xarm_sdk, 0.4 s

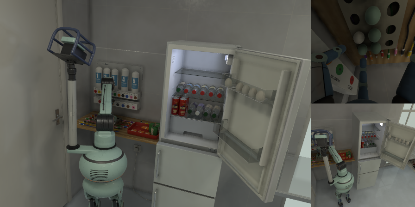R 697 123 142, 23 16 -96, -44 90 4, 101, tips 0 -54 146, 97 56 127, -7 4 147. Base. Camera -1518 -274 925, 95 -5 -31, -2 -100 7
arm.set_servo_cartesian([696.6, 123.1, 142.3, 177.6, 16.1, -154.8])
arm.set_gripper_position(601)
arm.move_thumb(0.0, -54.4, 146.3)
arm.move_index(96.9, 56.0, 127.3)
arm.move_middle(-7.3, 4.3, 146.7)
base.move(0.0, 0.0, 0.0)

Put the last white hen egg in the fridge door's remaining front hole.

arm.set_servo_cartesian([697.1, 125.4, 132.7, 178.0, 15.9, -154.6])
arm.set_gripper_position(604)
arm.move_thumb(0.0, -54.5, 146.3)
arm.move_index(97.6, 56.4, 126.5)
arm.move_middle(-7.2, 4.2, 146.7)
base.move(-0.1, 0.0, 0.0)
